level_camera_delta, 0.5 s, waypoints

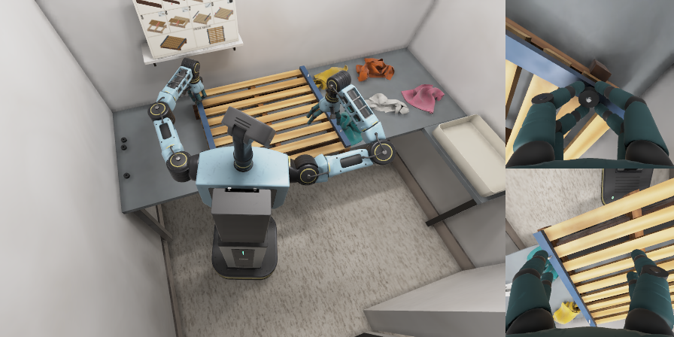R 336 930 753, 0 100 0, -100 0 2, 112, tips 19 -66 131, 19 66 131, -19 66 131, -19 -66 131. L -279 1091 1013, 0 100 0, -77 0 64, 13, tips 19 14 131, 19 -15 131, -19 -8 129, -19 15 131. Base. Camera 1245, 2 88 47, 100 -2 0

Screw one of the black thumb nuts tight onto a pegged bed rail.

R500500499i500500500 L500499499500500500514t500507500i500493500m500487502r500506500 B500500500
